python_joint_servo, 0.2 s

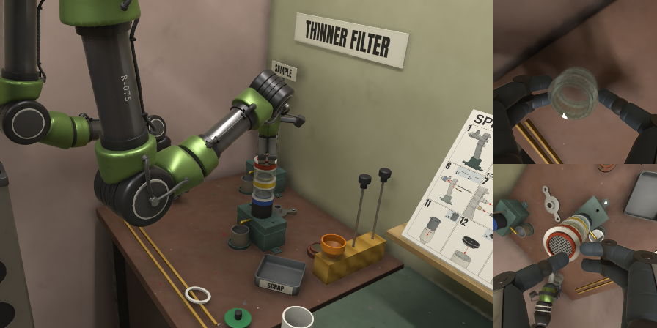R joints -12 -1 116 35 -72 138, 511 -49 253, 18 19 -97, -55 -80 -26, 12, tips 0 -15 129, 12 14 130, -12 14 130. L joints 10 -17 97 20 -57 125, 371 271 17, -10 19 -98, 81 -55 -19, 51, tips 0 34 131, 12 -34 133, -12 -33 133. Torso joints 774. Base. Camera -112 -847 695, 52 74 -42, 83 -56 5
right.servo_j([-0.205, -0.015, 2.023, 0.607, -1.253, 2.411])
right.gripper.move(0.012)
right.move_thumb(0.000, -0.015, 0.129)
right.move_index(0.012, 0.014, 0.130)
right.move_middle(-0.012, 0.014, 0.130)
left.servo_j([0.181, -0.292, 1.688, 0.350, -0.992, 2.181])
left.gripper.move(0.051)
left.move_thumb(0.000, 0.034, 0.131)
left.move_index(0.012, -0.034, 0.133)
left.move_middle(-0.012, -0.033, 0.133)
torso.move(0.774)
base.move(0.000, 0.000, 0.000)

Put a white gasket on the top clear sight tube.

right.servo_j([-0.204, -0.005, 2.037, 0.604, -1.274, 2.425])
right.gripper.move(0.013)
right.move_thumb(0.000, -0.016, 0.129)
right.move_index(0.012, 0.015, 0.130)
right.move_middle(-0.012, 0.015, 0.130)
left.gripper.move(0.035)
left.move_thumb(0.000, 0.028, 0.130)
left.move_index(0.012, -0.029, 0.132)
left.move_middle(-0.012, -0.028, 0.132)
